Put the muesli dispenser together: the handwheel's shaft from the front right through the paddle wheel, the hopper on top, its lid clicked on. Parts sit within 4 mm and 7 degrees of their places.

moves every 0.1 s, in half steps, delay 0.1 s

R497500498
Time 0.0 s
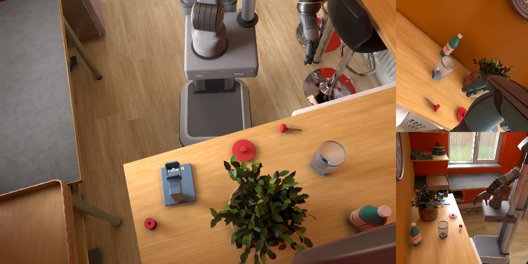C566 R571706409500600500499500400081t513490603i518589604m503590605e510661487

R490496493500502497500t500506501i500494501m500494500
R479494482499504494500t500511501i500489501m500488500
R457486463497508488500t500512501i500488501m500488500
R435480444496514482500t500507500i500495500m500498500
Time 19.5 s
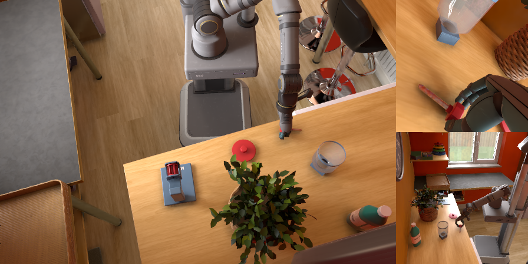C566 R561775373501598520490520403028t512518605i518558606m503558606e551684456

Rt502525491i499487495m500496497
Rt502525491i499484495m500493497
Rt503525491i499481494m500490497
hold
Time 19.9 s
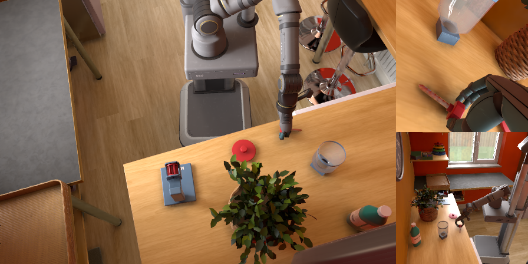C566 R561775373501598520490520403026t512521604i518559605m503559605e551684456

hold
R497500500
hold
hold
R498492499
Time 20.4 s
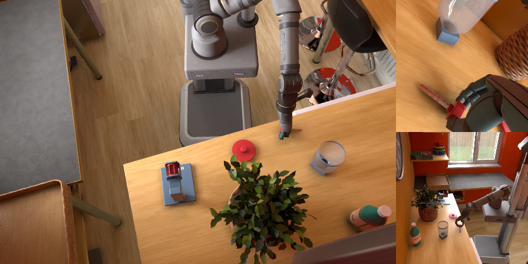C566 R561775373501598520490520403025t512521604i518559605m503558605e551684456

R494482498501504498500
R481462498501510498500
R464446498501518496500e488482519
R437432498501528496500
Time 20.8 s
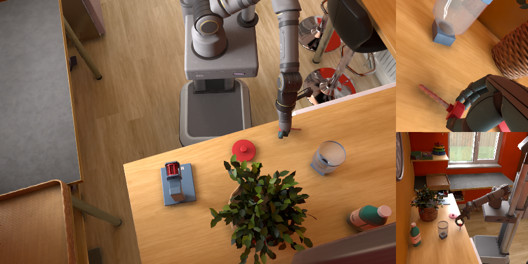C566 R560772373503598520487521403025t512521604i517559605m503558605e550683457

R411428496500538493500
R386432495500546493500
R372442494499548492500
R362454494499550492500e481476496
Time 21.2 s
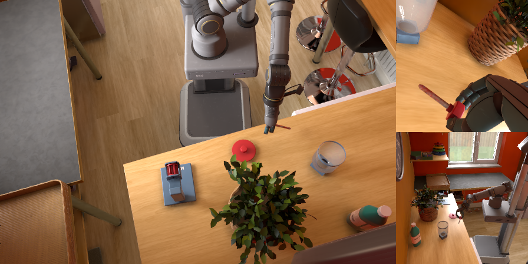C566 R545760372511598519468521408025t512521604i517559605m503558605e547678460

R358460494499550492500e482480487
R354466491499550492500e485484476
R353470490499550492500
R354472488496550492500
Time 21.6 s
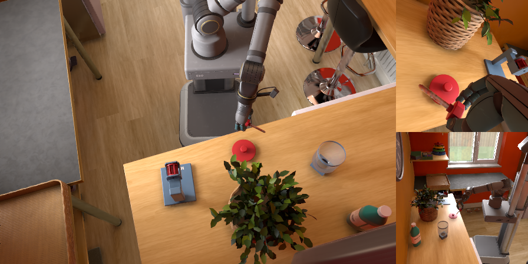C566 R523754371521597513444523420025t512521604i517559605m503558605e543674458

R354476488495550494500
R354478488495550494500
R354482486495550494500
R353484483495552494500
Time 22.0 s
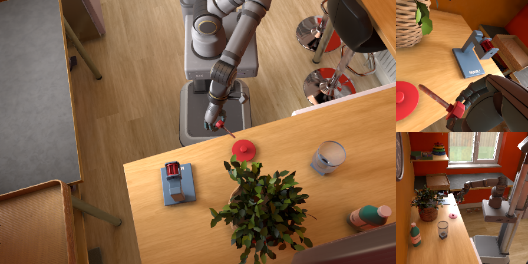C566 R499750368528596504425524438025t512521604i517559605m503558605e540671451

R354486478494552495500e471506416
R359490475494550495500
R367496471492546497500
R382500467494542498500
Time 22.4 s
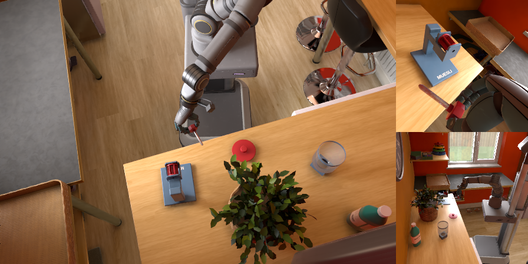C566 R476748364531595492411526461025t512521604i517559605m503558605e534671437

R399504465494538498500
R425508464496532499500
R446510465496526499500
R469510472496518499500
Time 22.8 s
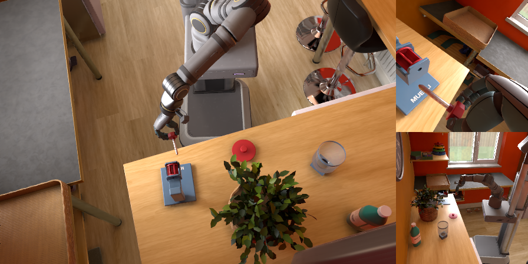C566 R460748358529594484405526480025t512521604i517559605m503558605e528674424

R483508480
R491504488498506499500
R496502495
hold
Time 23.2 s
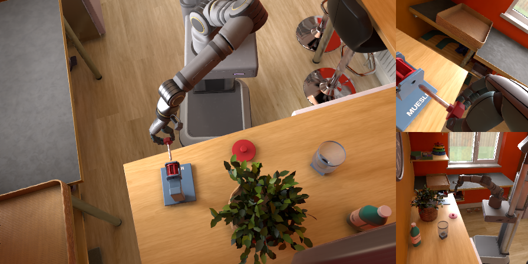C566 R457750355529594480405526486025t512521604i517559605m503558605e526677419

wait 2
R501500498502502501500
R504500498
R504500491502502501500t502525491m501492498
R505500484
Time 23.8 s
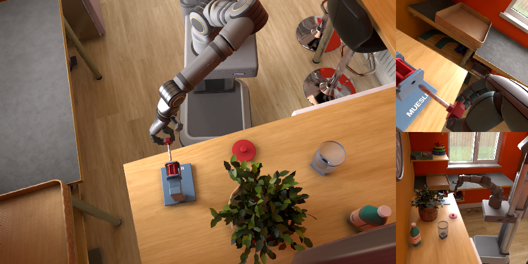C566 R457750355528594480404526487025t512521604i517559605m503558605e526678419

R503500480
R503500480
R503500480
R502500481
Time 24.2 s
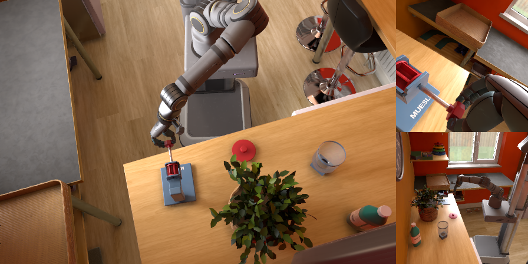C566 R458750352528594481404526488025t511521604i517559605m503559605e526680418

R500498483
R501498486
hold
hold
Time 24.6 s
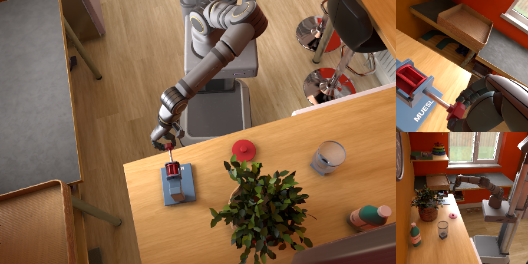C566 R458750350528594481404526488025t511521604i517559605m503559605e526681416

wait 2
R500500497500500500500t504522493i500485496m501492497
Rt503515497i500492498m501494498
Rt502496502i500515499m501510499
Rt501467498i500536494m500533496
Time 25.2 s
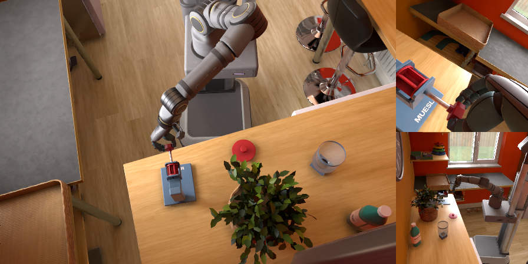C566 R458750349528594481404526488026t511521604i518559605m503559605e526681416

Rt501454490i500544488m500545489
Rt500459486i500532488m500535489
Rt500477487
Rt501489491i500508494m500509494
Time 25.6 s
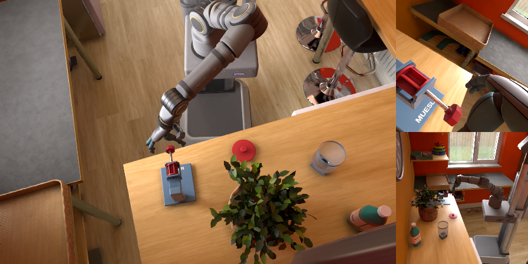C566 R459750349528594481404526488081t512480598i518602596m503601597e526681416

hold
hold
R498492499500498500500t500502502i500497503m500497503
R498486499500496500500t500508507i500491508m500490508
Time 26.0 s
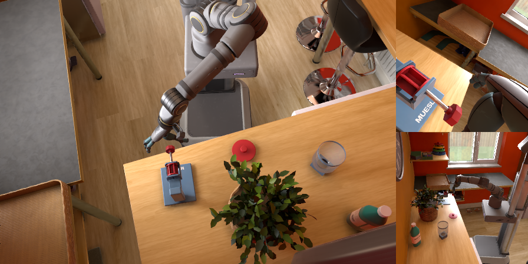C566 R459750349528594481404526488081t513469590i518609590m503610591e526681416

R497478498497486500500t500511508i500488509m500488509e496488509
R495474496495474504500t500510506i500486509m500487508
R493472492491458506500t500506504i500487508m500488507
R490474490488444506500t500504502i500494503m500495503
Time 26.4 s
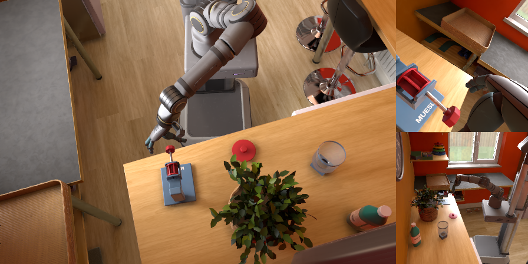C566 R458747348528594482405525482081t513479597i518598600m503598601e525679417

R488480489484436505500t500504502i500496502m500496502
R486484489479432504500t500505503i500498501
R488488489476432502500i500499500
R488488489474432501500t500505501i500493502m500495501e402454527
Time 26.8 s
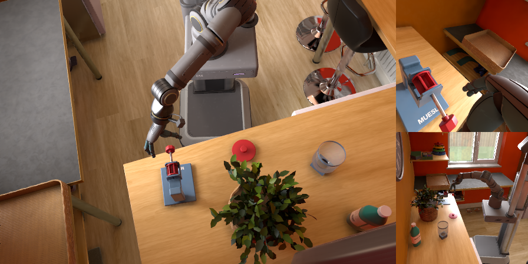C566 R457744347532594484416520449081t513485601i518590604m503591605e515670422

R488490489470434500500t500503501i500500501m500499500e411470516
R487492488468434499500t500511503i500496502m500497501
R488496489465434497500t500501501i500503500m500502500
R488500489464436495500t500499500
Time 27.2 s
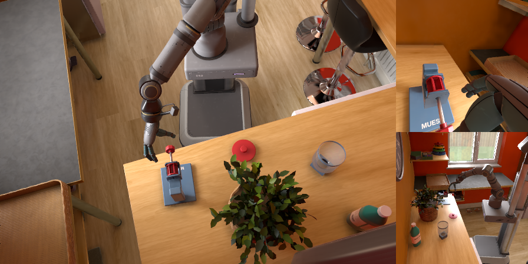C566 R456743345538591483441510420081t513491603i518587605m503588605e500663425

R489504492462436491500t500496499
R490508493460438490500
R494514495461440489500
R498520496463442490500
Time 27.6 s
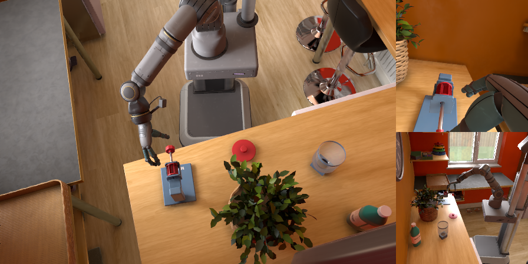C566 R454743343549585480474493404081t513490603i518587605m503590605e489667420

R504526495467450491500
R511532496473460492500
R518534496482472494500
R521532496
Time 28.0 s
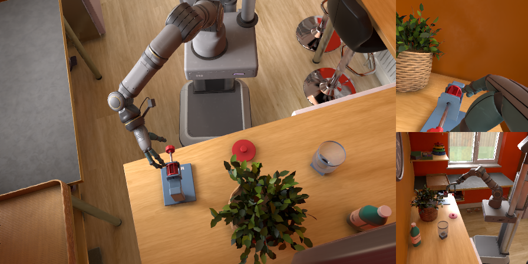C566 R455746342559579481502474403081t513490603i518587605m503590605e479676413

R519526494
R514516495498498499500
R510510497e506508492
hold
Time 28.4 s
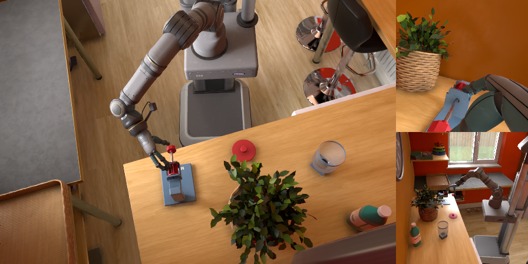C566 R458751342561577481508470405081t513490603i518588605m503590605e478679410

hold
hold
Ri500502500
hold
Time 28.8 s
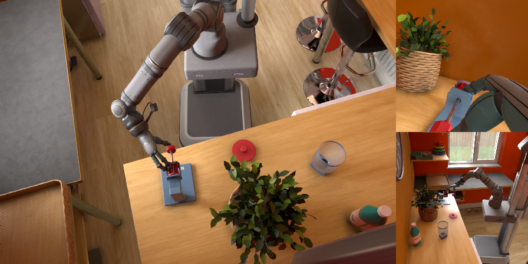C566 R458751342562576481508470405081t513490603i518588604m503590605e478680410

R500500500500500500500t500505501i500501500m500495500
R498500499497500500500t500504501
R498498499t500503501i500501500m500495500
R500496497500502500500m500495500
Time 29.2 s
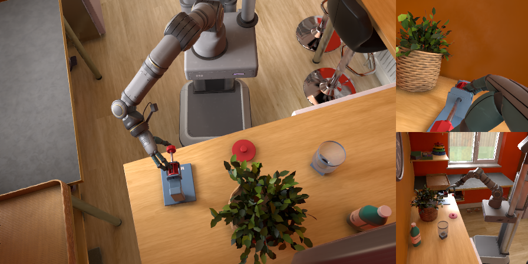C566 R459751342562576481508470405081t513493604i518590604m503586605e478680410

R500492493507504500500m500495500
R502490491512506501500m500495500
R503488490515506504500t500505501i500497501m500499500
R503488490515506504500t500514503i500492503m500498500
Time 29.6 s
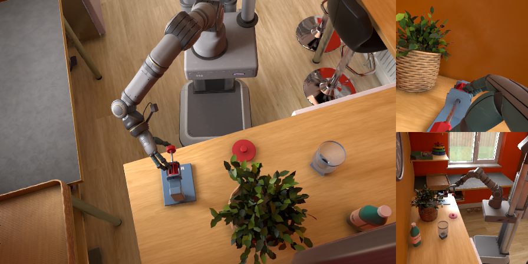C566 R459751341561577482507472404081t513491604i518591604m503581605e479679410

R502490487513506502500t501525504i500487504m500496500
R504492485510506503500t501529503i499484503m500493500
R504494485507506500500m500493500
R502496487504506501500t500519499i499489501m500491499
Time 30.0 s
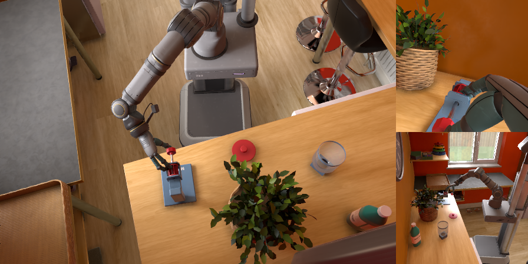C566 R459749340559579486504480402063t513503607i518579607m503578605e481678410

R502496487504508501500t500514498i500491501m500492499
R501498488502508501500t501512497i500492500m500492499
R503498490500508500500t501510497i500492499m500493499
R502498491497508500500t501517495i500487497m500487498
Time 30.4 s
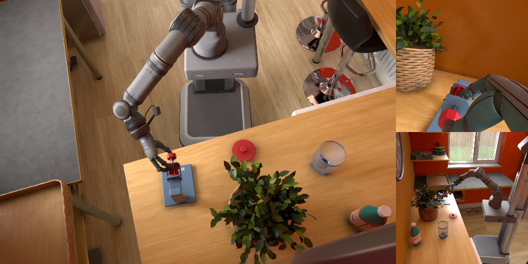C566 R459749338558580486500482402042t513515606i517570608m503570605e483677411

R502498491496506499500t501519494i500485495m500485497
Rt501523493i500482495m500481497
Rt502520494
Ri500488497m501487497
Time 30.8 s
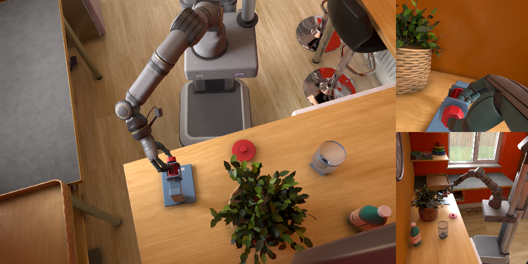C566 R460749336558580483497481402026t512522604i517561605m503561604e483677411

R499498502
Rt503521493
hold
hold
hold
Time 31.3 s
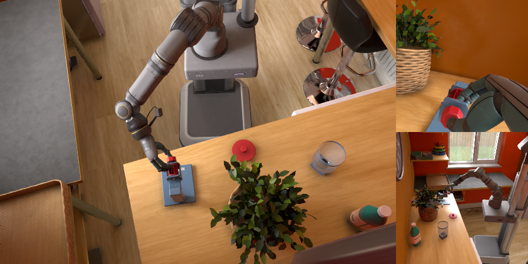C566 R460749336558580482497481402026t512521604i518560605m504560605e483677411

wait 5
Rm500488496
Rt502517495i500491498m500490497
R499492502t500507499i500497499m500496499
R498482506t500499500i500501500m500501500
R498464516500500500500t500499500i500501500
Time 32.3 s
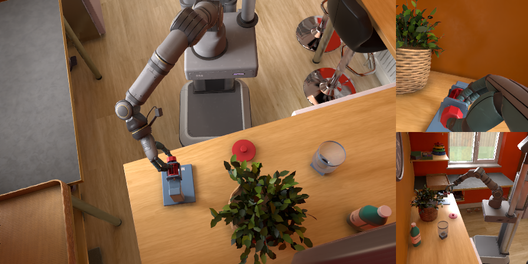C566 R460748336558580482497481402027t512521604i518560605m503560605e483677411

R498446529500498503500t500499500i500502500m500502500
R505430551502496507500t500498500i500502500m500502500
R510420570503492510500t500493500i500505500m500504499
R531414586503490512500t501488500i500510500m500509499
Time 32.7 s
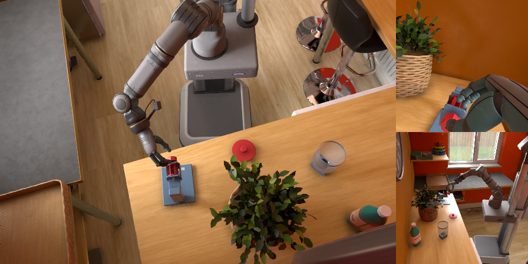C566 R460741340557581483498481402031t512519604i518562605m503563606e485672415

R551412593505488514500t501484500i500515500m500514500
R579420589505488516500t500483500i500517500m500516500
R601428582505486516500t500482499i500517499m500517500
R621442568505486516500t500482496i500517495m500517497
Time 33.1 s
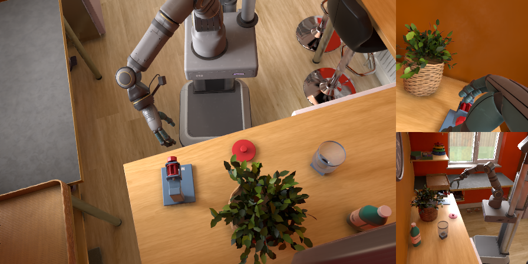C566 R466727354551585487504483402062t513503605i518578606m503577606e490659433

R635450553504486515500t500483494i500516492m500517494
R644460538502486517500t500484492i500517489m500515492
R648468528502486517500t498484489i500516488m500513491
R653476519502486517500t499488491m500512491
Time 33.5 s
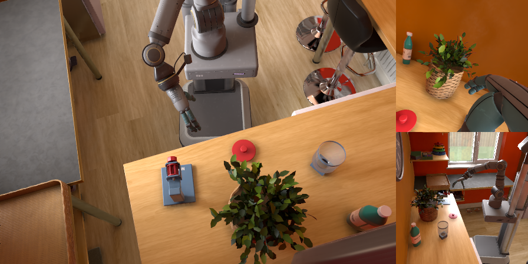C566 R487719364544590493513486402081t513481599i518599598m503598600e489653460

R656482511502486517500t501493494
R659490501502486517500t501495495
R658496495501486516500t501498497
R658502488501486516500
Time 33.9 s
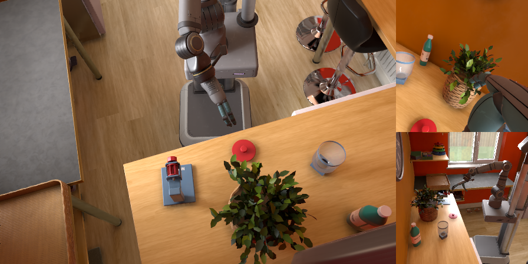C566 R512716367534594497522489403081t513470591i518610590m503610592e489654468

R658506483501486516500
R657512477500488517500
R656518471499488514500
R653524465499488514500
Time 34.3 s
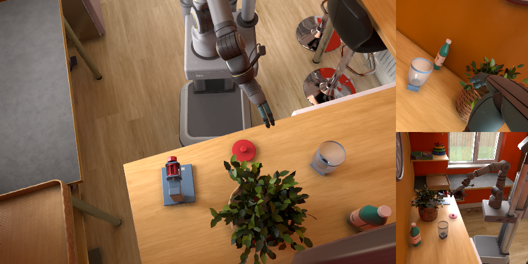C566 R538717365525597500531493405081t513469589i518610589m503610591e494653461

R649530457499486514500
R644538448498486516500
R638546438498486516500
R628554428498488516500
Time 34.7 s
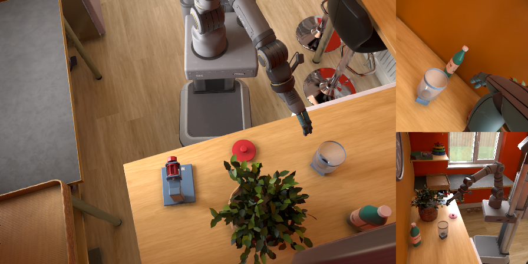C566 R563721359515599502538496408081t513469589i518610589m503610591e503655445

R616562422498488516500
R597568417496488515500
R577568417495490514500
R553558429496492512500
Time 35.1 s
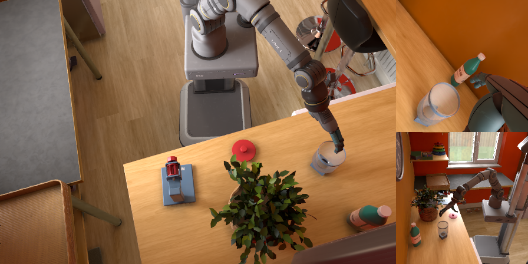C566 R583731347506600502546499411081t513469589i518610589m503610591e517666427

R532544444497494508500
R513526465
R503512482499498502500
R499504494
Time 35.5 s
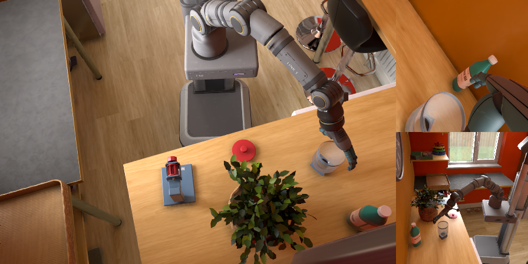C566 R590739337500600501549500413081t513469589i518610589m503610591e525678418

hold
hold
hold
R497508500t500505504i500495504m500495504
R497518500
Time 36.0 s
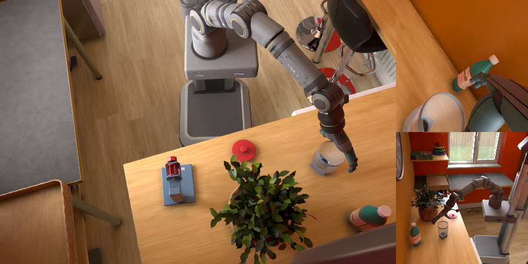C566 R591740336500600500549500413081t513469589i518610589m503610591e526679417

R497534500t500504504m500495504
R497542500i500496503m500495504
R499540502i500497503m500495504
R499532502t500501501i500497503m500495504
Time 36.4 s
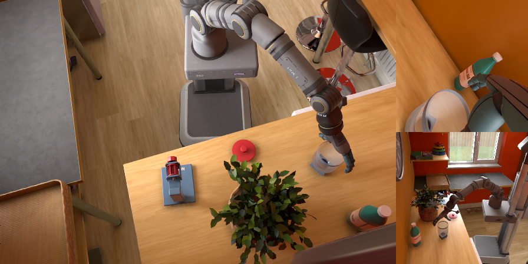C566 R591744336500600500549500413081t513474594i518605594m503604596e526680417

Rt500503502i500496503m500494504
R497508500t500504503i500495504m500494504
Ri500495503m500494503
Rt500504502i500494503m500494503
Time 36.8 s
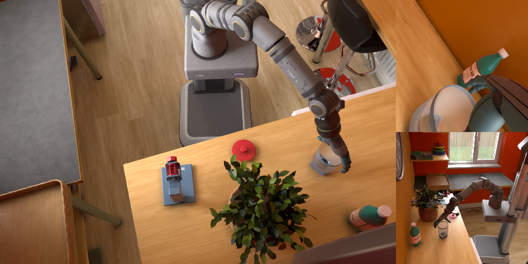C566 R591748337500600500549500413081t513477596i518600598m503597601e527681417

Rt500503502i500494504m500494503
Rt500504502i500496503m500495502
Rt500504502i500494503m500495501
Rt500504502i500491503m500495500
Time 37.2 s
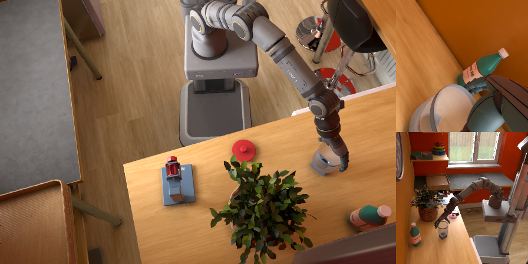C566 R591748337500600500549500413081t513481599i518594602m503590605e527681417

Rt500504502i500493502m500495500
Rt500503502i500502499m500495500
Rt500499499m500495500
Rm500495500
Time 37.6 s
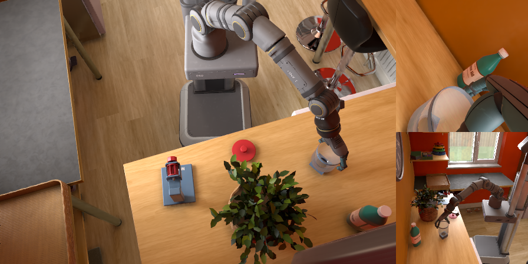C566 R591748337500600500549500413081t513485601i518585606m503584605e527681417

Rt500499499i500503499m500495500
Rm500495500
Rm500495500
Rt500504502i500497501m500499500
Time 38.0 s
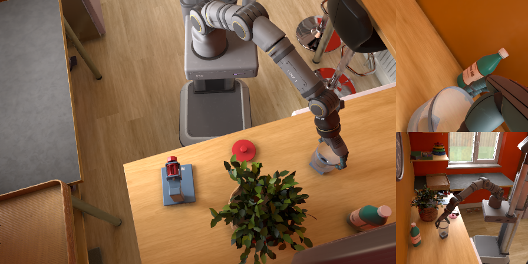C566 R591748337500600500549500413081t513483600i518587605m503578605e527681417

Rt500512504i500492502m500497500
Rt500520505i500487503m500495500
Rt500518504i500489502m500492500
Rt500516503i499487502m500488499
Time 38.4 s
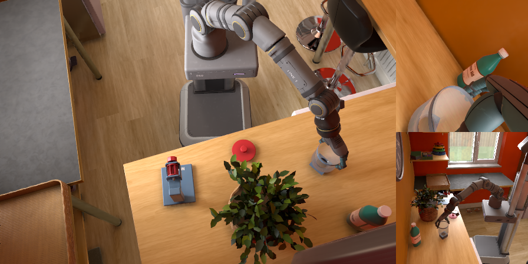C566 R591748337500600500549500413080t513488602i518583606m503579605e527681417

hold
Rm501487499
Ri500488502
hold
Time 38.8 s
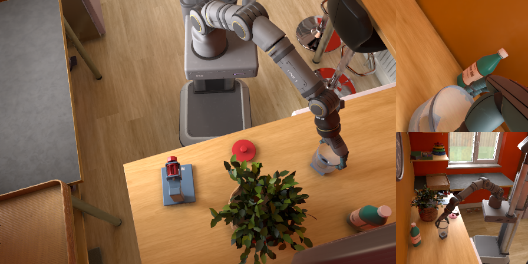C566 R591748337500600500549500413079t513489603i518583606m503580605e527681417

hold
R499494502t498515502
R496482505
R492456514500502500500
R485428526500504503500
R476402542502506504500
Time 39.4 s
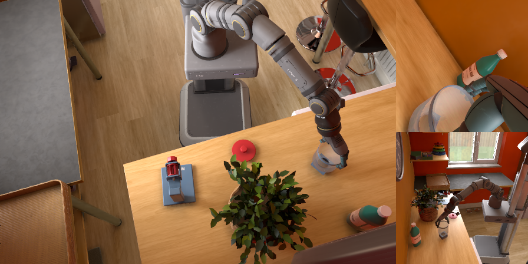C566 R590746337500600501549501413079t514490603i518583606m503580605e526680417

R465384554504506505500t497513502i499486502
R450376560504508505500
R435374561504510505500
R420380557505512506500
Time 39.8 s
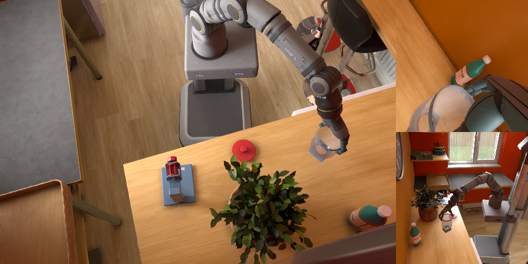C566 R586729345498600502546503411079t513489603i518582606m503580605e522670426

R406386552506512505500
R394394546506512505500
R381402539505512504500
R371412533505512504500
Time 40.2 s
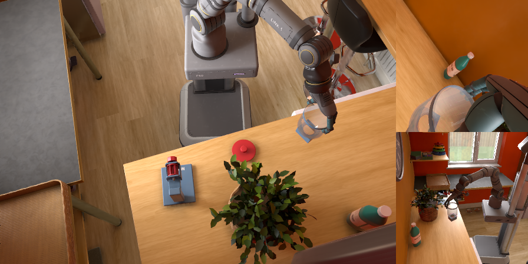C566 R572710354495600504540506409079t512489603i518582606m503580605e512660437

R362422524505514504500
R355432517505514504500
R351442509505514504500
R349452502503514502500
